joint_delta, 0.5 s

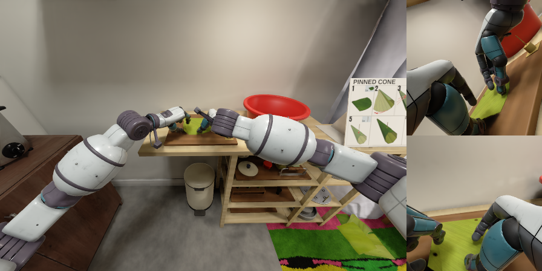R joints 106 37 -73 111 23 -69 109, 852 9 38, 39 50 -77, 90 -39 20, 15, tips 21 33 153, 23 83 155, 9 55 93. L joints 76 40 -33 112 46 -44 -5, 843 97 53, 61 -22 -76, -49 65 -58, 16, tips 23 -32 154, 23 -83 155, 8 -54 93. Torso joints 277. Base. Head 0 36. Camera 266 0 403, 81 0 -58, 0 -100 0

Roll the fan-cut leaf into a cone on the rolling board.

R499500499500498500500503t498497501i500500500m501500500 L478500494514450543467499t499499499i500500500m500500500 B500500500
